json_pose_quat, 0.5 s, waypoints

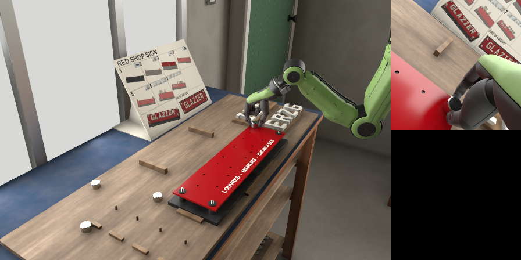R 475 -208 66, 0 0 -100, 98 -22 0, 8, tips 13 31 124, 16 64 125, 7 45 70, -10 41 62. Base. Camera 408 878 579, 22 -86 -45, -97 -25 1
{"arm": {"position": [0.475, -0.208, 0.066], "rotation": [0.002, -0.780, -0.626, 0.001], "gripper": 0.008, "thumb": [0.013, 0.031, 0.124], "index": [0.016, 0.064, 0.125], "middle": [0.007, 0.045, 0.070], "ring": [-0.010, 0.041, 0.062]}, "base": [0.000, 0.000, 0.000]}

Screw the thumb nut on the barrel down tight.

{"arm": {"rotation": [0.001, -0.780, -0.626, 0.001], "gripper": 0.014, "thumb": [0.006, 0.028, 0.123], "index": [0.024, 0.067, 0.125], "middle": [0.007, 0.045, 0.069]}}
